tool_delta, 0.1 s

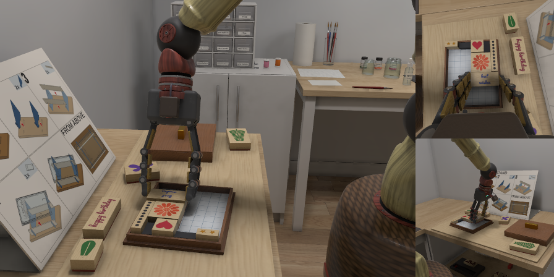R -68 365 695, -6 92 -38, -99 0 15, 70. Camera 1216, 0 36 93, 100 -1 0

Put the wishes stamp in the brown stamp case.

R499500505500500500492
